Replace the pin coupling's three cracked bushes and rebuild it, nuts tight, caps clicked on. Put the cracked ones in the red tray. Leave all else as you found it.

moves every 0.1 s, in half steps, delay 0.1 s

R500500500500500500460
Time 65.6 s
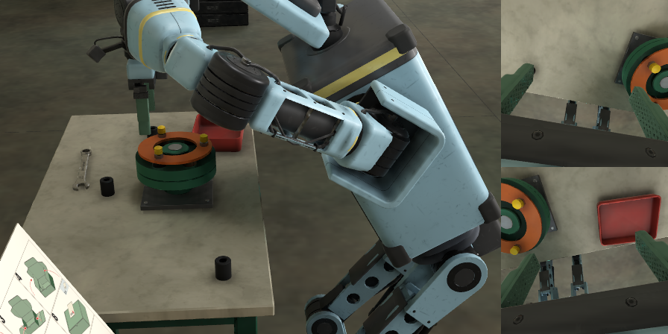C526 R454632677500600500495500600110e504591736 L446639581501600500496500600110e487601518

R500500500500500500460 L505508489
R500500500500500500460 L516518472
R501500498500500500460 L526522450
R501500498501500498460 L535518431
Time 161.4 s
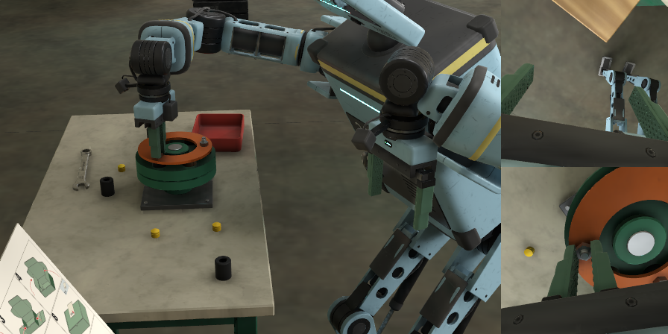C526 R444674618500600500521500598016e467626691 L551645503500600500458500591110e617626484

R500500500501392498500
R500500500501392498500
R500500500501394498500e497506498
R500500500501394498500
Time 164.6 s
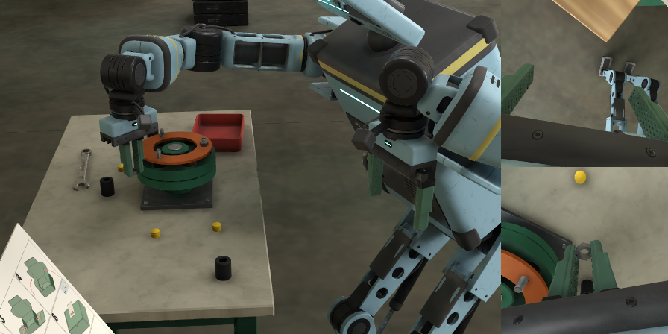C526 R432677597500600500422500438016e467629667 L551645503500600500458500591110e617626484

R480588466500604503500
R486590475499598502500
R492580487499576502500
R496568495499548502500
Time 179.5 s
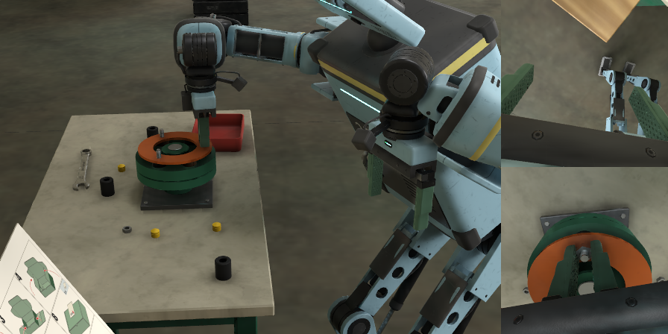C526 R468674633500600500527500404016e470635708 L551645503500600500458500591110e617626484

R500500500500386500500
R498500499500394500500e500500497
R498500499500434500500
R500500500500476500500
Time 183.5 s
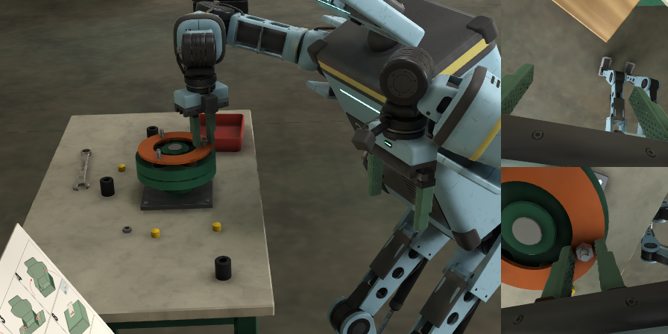C526 R468674633501600500584500554025e472626709 L551645503500600500458500591110e617626484

hold
hold
R500500500500500500483
hold
hold
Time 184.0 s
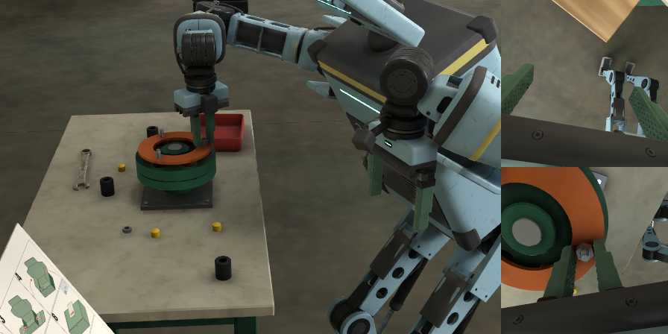C526 R468674633501600500585500553017e472626709 L551645503500600500458500591110e617626484

hold
R500500500500492500500
R500500500500452500500e500498500
R500500500500410500500
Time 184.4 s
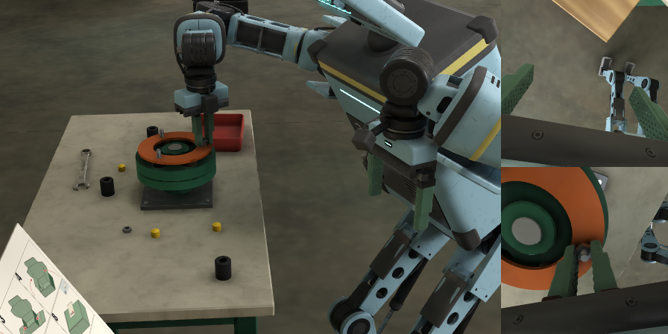C526 R468674633500600500581500559016e472626709 L551645503500600500458500591110e617626484

R500500500500392500500
R500500500500388500500e499508502
R500500500500388500500
R500500500501388498500
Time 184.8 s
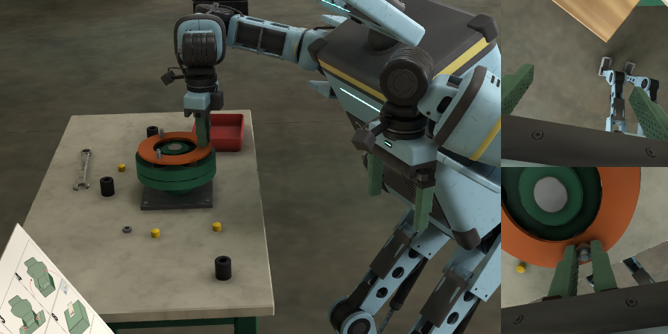C526 R468674633500600500515500599016e472628709 L551645503500600500458500591110e617626484

R500500500501386498500e500506497
R500500500501386498500
R500500500501386498500
R500500500501388498500e497504498
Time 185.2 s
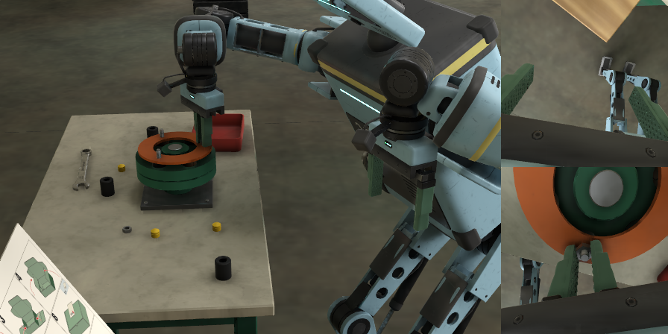C526 R468674633500600500436500577016e471629709 L551645503500600500458500591110e617626484

R500500500501388498500
R500500500501386498500
R500500500501386498500e498506499
R500500500501388498500
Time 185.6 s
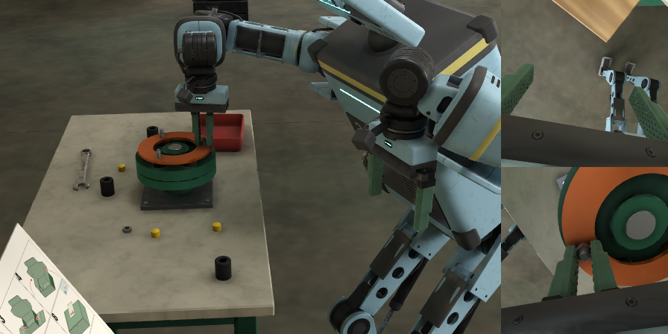C526 R468674633500600500400500504016e471631709 L551645503500600500458500591110e617626484

R500500500501388498500
R500500500501386498500e498506499
R500500500501386498500
R500500500501388498500
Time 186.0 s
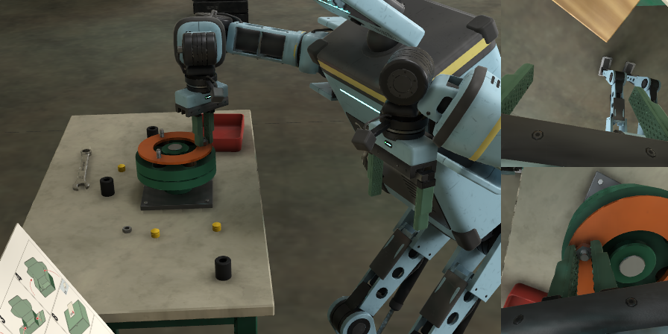C526 R468674633500600499430500429016e471633709 L551645503500600500458500591110e617626484

R500500500501388498500e498506499
R500500500501388498500
R500500500500386500500
R500500500500386500500e500504497
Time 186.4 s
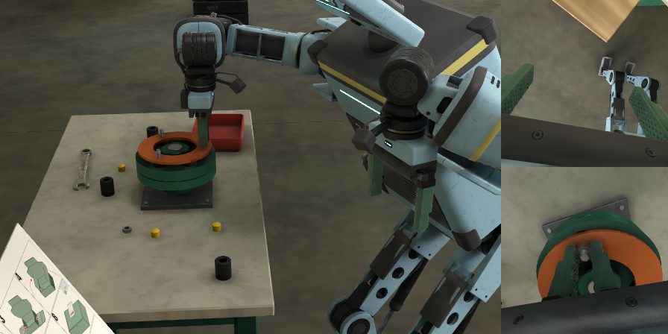C526 R468674633500600499506499400016e470634708 L551645503500600500458500591110e617626484

R500500500501386498500
R500500500500388500500
R500500500500388500500e500502497
R500500500500394500500
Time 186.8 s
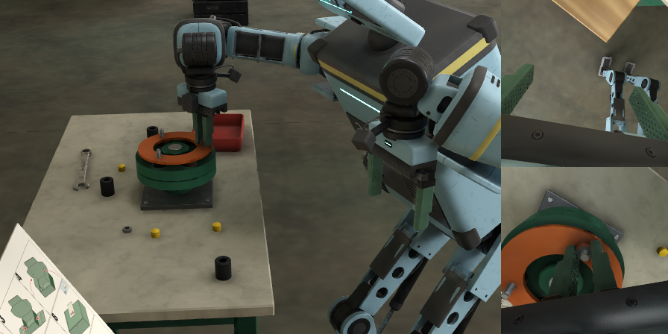C526 R468674633500600499578500438016e470636708 L551645503500600500458500591110e617626484

R500500500500432500500
hold
hold
hold
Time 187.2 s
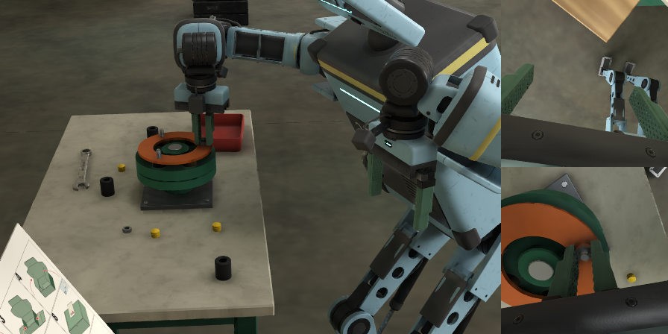C526 R468674633500600500596500473016e470636708 L551645503500600500458500591110e617626484

R500500500500500500510
R500500500500500500509
hold
hold
R500500500500524500500
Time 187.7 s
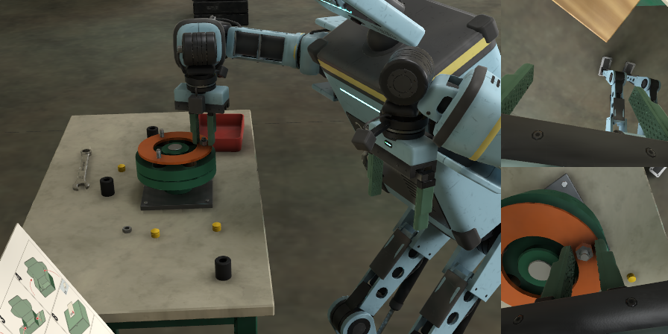C526 R468674633500600500596500473025e470636708 L551645503500600500458500591110e617626484

R500500500500566500500
R500500500500598500500
R500500500500608500500e501488498
R500500500500608500500
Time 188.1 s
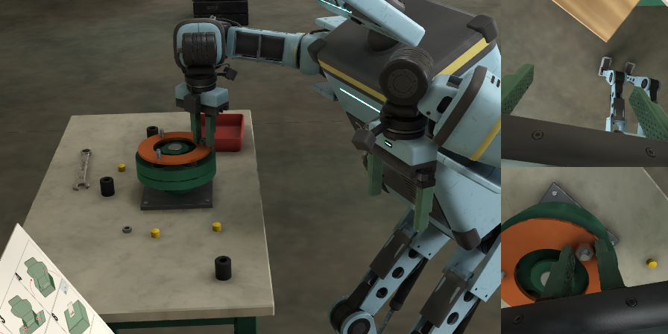C526 R468674633500600500577500437025e470636708 L551645503500600500458500591110e617626484

R500498500502608501500
R500500500500608500500
R500500500500608500500e502488501
R500500500500608500500
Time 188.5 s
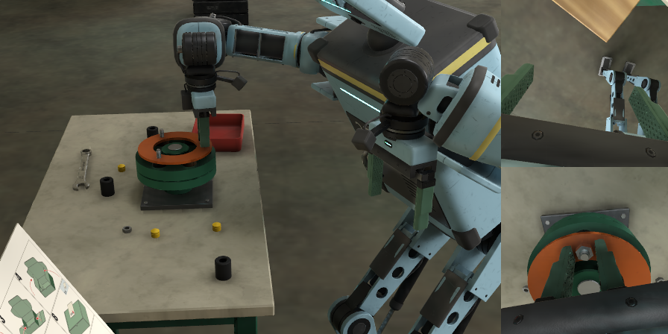C526 R468674633500600500508500400025e470635708 L551645503500600500458500591110e617626484

R500500500500608500500
R500502500500610500500
R500500500502608501500e500492500
R500500500502608501500
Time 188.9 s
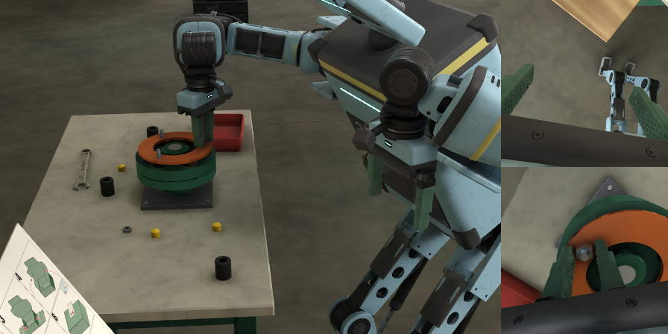C526 R468674633500600500433500426025e471633709 L551645503500600500458500591110e617626484

R500498500499608502500
R500500500499608502500e502490504
R500500500500610500500
R500500500500608500500
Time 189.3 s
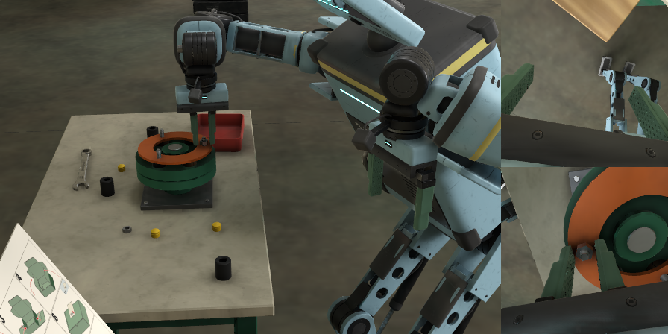C526 R468674633500600500400500496025e471631709 L551645503500600500458500591110e617626484

R500500500500608500500e500492500
R500500500500608500500
R500500500500610500500
R500500500499610502500e503490502
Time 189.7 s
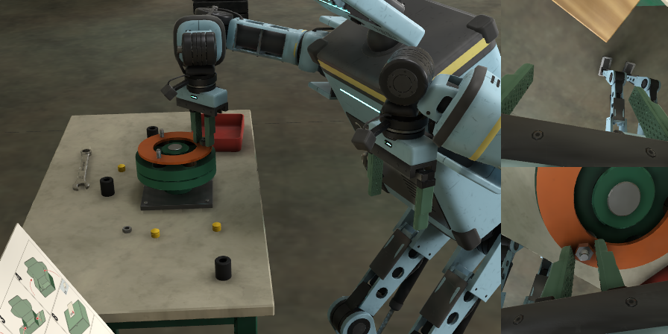C526 R468674633500600500428500569025e471630709 L551645503500600500458500591110e617626484

R500500500499608502500
R500500500500608500500
R500500500500608500500e502492501
R500500500500608500500
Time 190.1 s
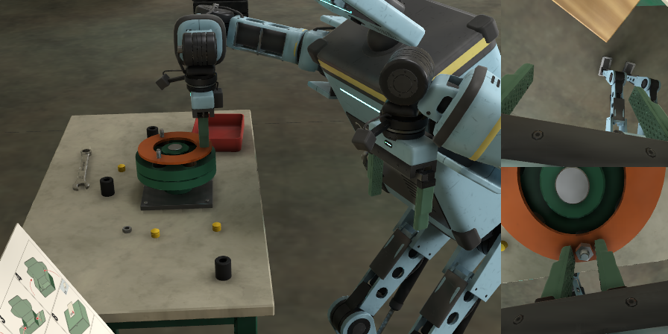C526 R468674633500600500501500600025e471628709 L551645503500600500458500591110e617626484

R500500500499608502500e503488502
R500500500500584500500
R500498500500542500500
R500500500500512500500
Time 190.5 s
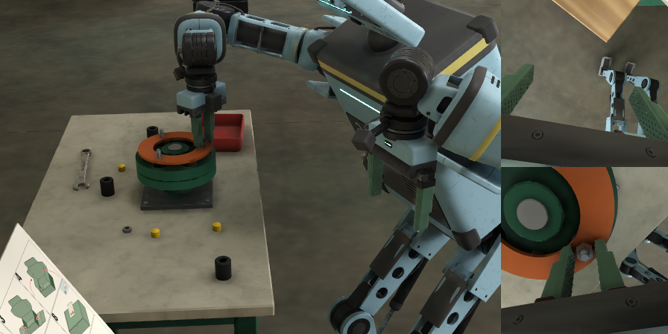C526 R468674633500600500568500574025e472626709 L551645503500600500458500591110e617626484

hold
hold
R500500500500500500483
hold
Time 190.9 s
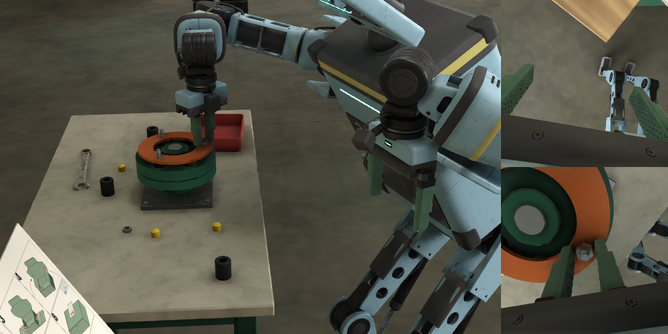C526 R468674633500600500571500570024e472626709 L551645503500600500458500591110e617626484

hold
hold
R500500500500474500500
R500500500500430500500
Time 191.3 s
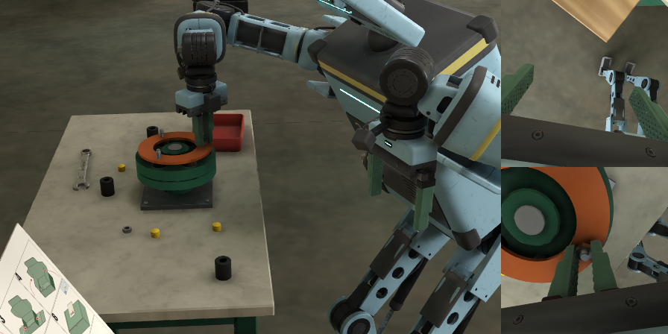C526 R468674633500600500570500571016e472626709 L551645503500600500458500591110e617626484

R500500500500398500500e500502500
R500500500500388500500
R500500500501388498500
R500500500501388498500
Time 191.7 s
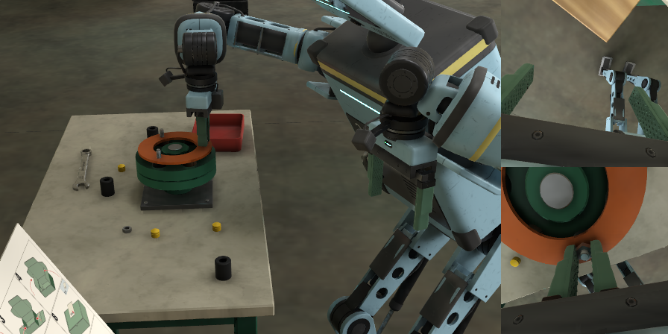C526 R468674633500600500505500600016e472627709 L551645503500600500458500591110e617626484

R500500500501386498500e498504499
R500500500501386498500
R500500500501386498500
R500500500501386498500
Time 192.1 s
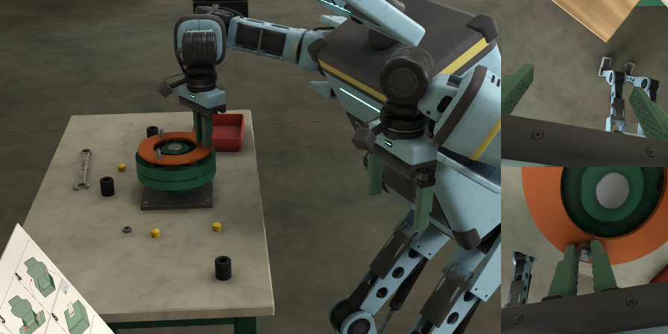C526 R468674633500600500429500570016e471629709 L551645503500600500458500591110e617626484

R500500500501388498500e497504500
R500500500500388500500
R500500500500386500500
R500500500501386498500
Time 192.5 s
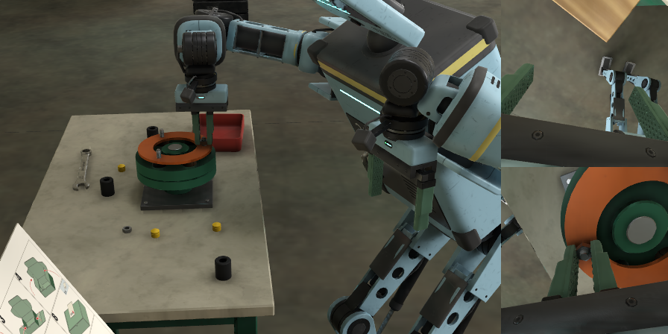C526 R468674633500600499400500494016e471631709 L551645503500600500458500591110e617626484

R500500500501386498500e498506499
R500500500500386500500
R500500500500388500500
R500500500501388498500e498506499
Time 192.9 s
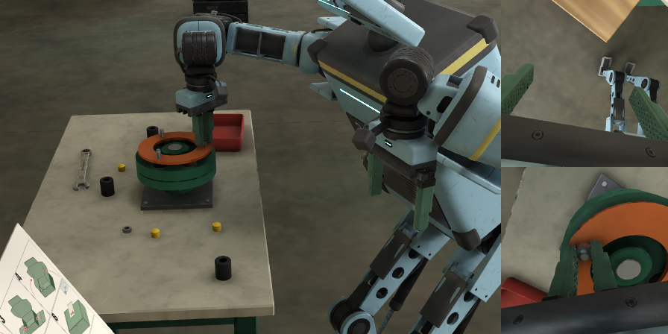C526 R468674633500600499438500422016e471633709 L551645503500600500458500591110e617626484

R500500500500386500500
R500500500500386500500
R500500500501388498500e498504499
R500500500500388500500
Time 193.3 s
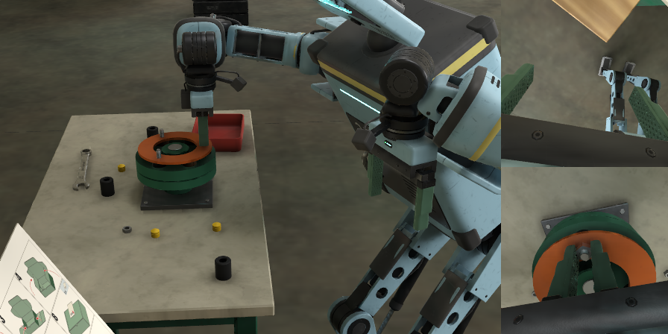C526 R468674633500600500517500401016e470635708 L551645503500600500458500591110e617626484

R500500500500388500500
R500500500501386498500e500502497
R500500500500412500500
R500500500500456500500
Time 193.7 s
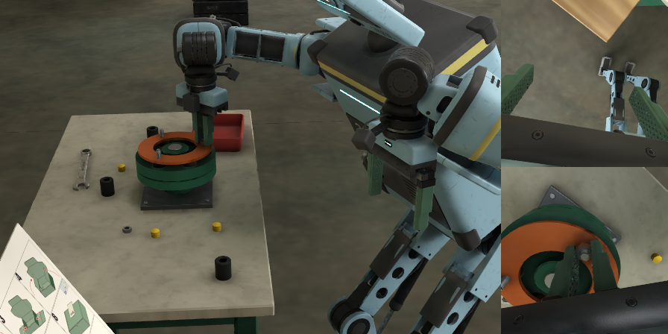C526 R468674633500600500583500445016e470636708 L551645503500600500458500591110e617626484

hold
hold
hold
R500500500500500500510
R500500500500500500509
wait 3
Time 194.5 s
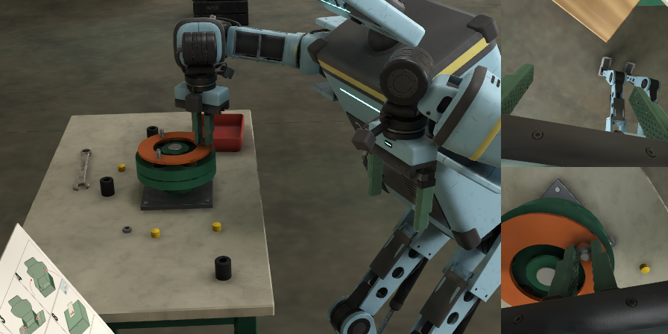C526 R468674633500600500589500454016e470636708 L551645503500600500458500591110e617626484

hold
hold
hold
R500500500500526500500
R500500500500570500500
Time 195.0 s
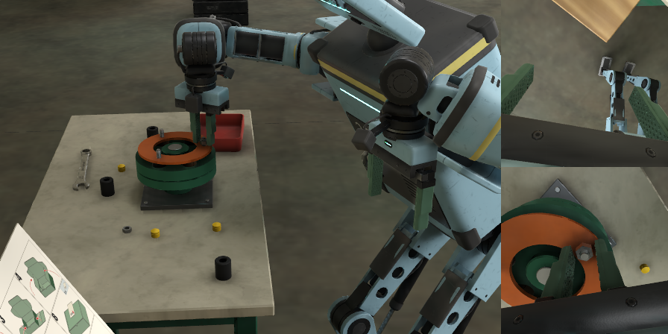C526 R468674633500600500589500454025e470636708 L551645503500600500458500591110e617626484

R500500500500600500500
R500500500500612500500e502488501
R500500500500614500500
R500500500500614500500
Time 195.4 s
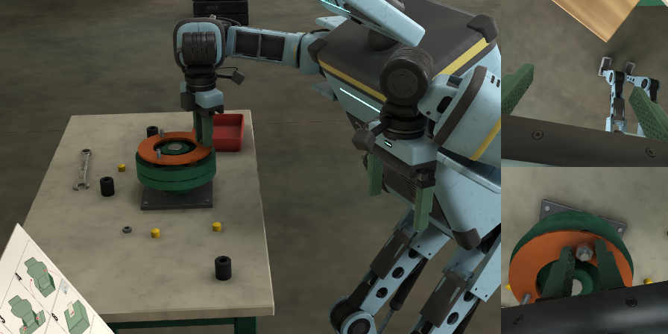C526 R468674633500600500543500410025e470635708 L551645503500600500458500591110e617626484

R500502500500612500500
R500500500502612501500e500490500
R500500500502612501500
R500498500500612500500
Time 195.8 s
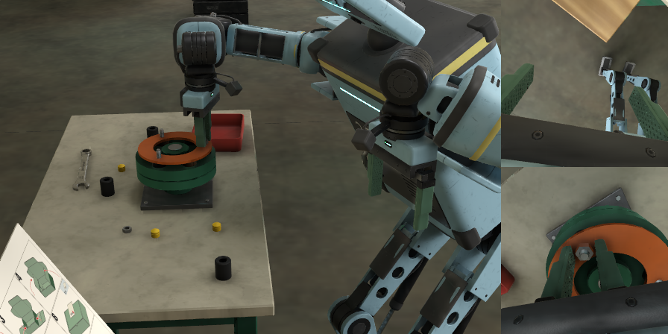C526 R468674633500600500462500408025e470633708 L551645503500600500458500591110e617626484

R500498500499614502500e502490504
R500500500499614502500
R500500500500612500500
R500500500500612500500e500488503
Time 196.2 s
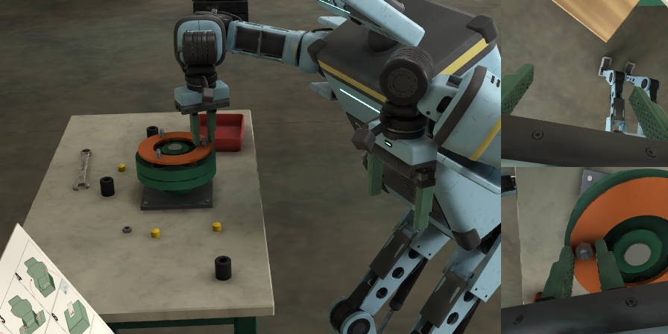C526 R468674633500600500406500467025e471632709 L551645503500600500458500591110e617626484

R500500500500614500500
R500500500500614500500
R500500500500614500500
R500500500499612502500e503490502
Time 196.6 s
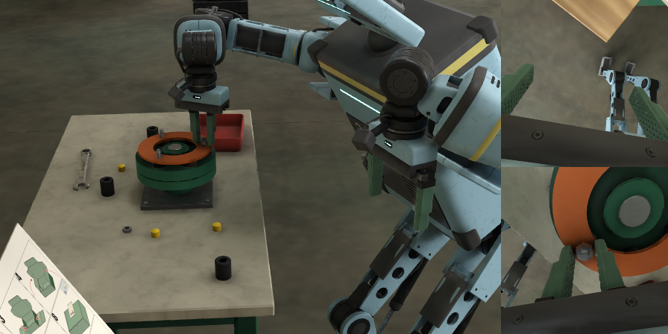C526 R468674633500600500412500548025e471630709 L551645503500600500458500591110e617626484

R500500500499612502500
R500500500500612500500
R500500500500588500500e502492501
R500500500500544500500
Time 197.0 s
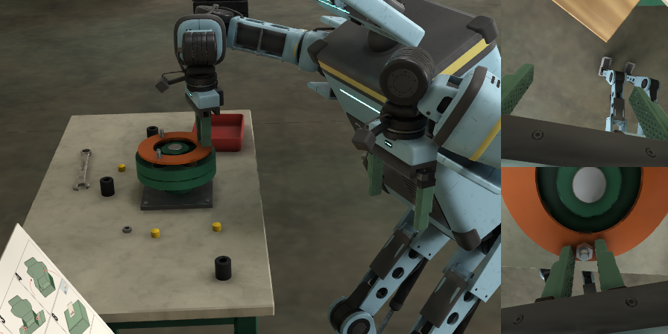C526 R468674633500600500477500597025e471629709 L551645503500600500458500591110e617626484

hold
hold
R500500500500498500483
hold
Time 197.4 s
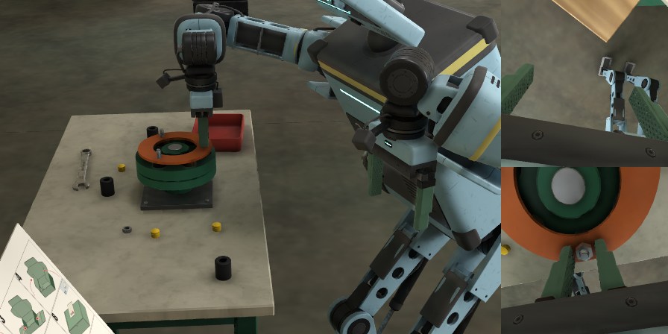C526 R468674633500600500496500600025e472628709 L551645503500600500458500591110e617626484

hold
hold
R500500500500492500500
R500500500500456500500
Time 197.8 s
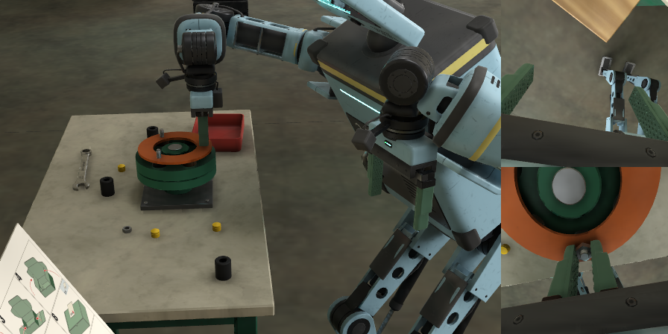C526 R468674633500600500495500600016e471628709 L551645503500600500458500591110e617626484

R500500500500416500500
R500500500500398500500e500502500
R500500500500394500500
R500500500501392498500
